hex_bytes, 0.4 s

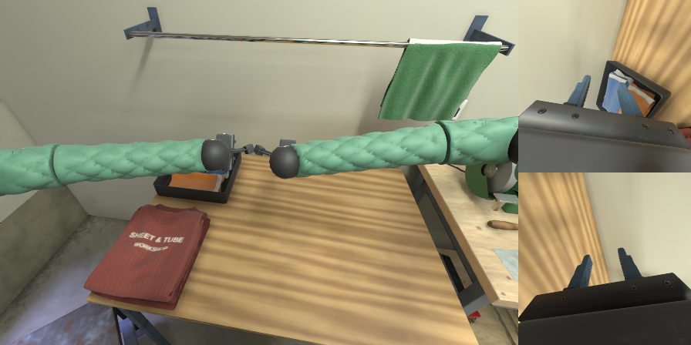R 95 495 647, 12 54 84, 8 -84 53, 48. L -95 494 675, 13 53 84, -8 85 -53, 50. Base. Head 0 41. Camera 1532, 0 66 75, 100 0 0

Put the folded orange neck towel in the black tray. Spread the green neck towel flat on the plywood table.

33486176E56B8107FF880CCB799778A8D7FE800853800800800800800
